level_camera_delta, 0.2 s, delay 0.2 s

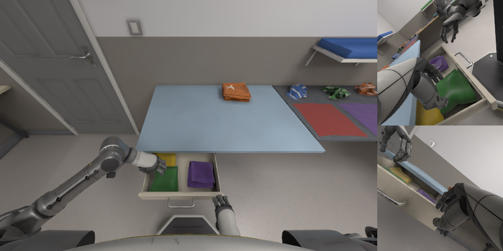R 122 646 106, -2 83 55, -3 -55 83, 25, tips 15 30 134, 24 71 135, 6 71 136, -12 72 132. L -166 611 239, 8 100 0, -100 8 -1, 50, tips 13 -18 134, 25 -84 135, 6 -84 135, -12 -84 131. Base. Head 0 48. Camera 1383, 0 74 67, 100 0 0

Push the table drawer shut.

R443513492505504501501t500500500i500500500 L477468501500499495499t500500500m500500500r500500500 B500500500
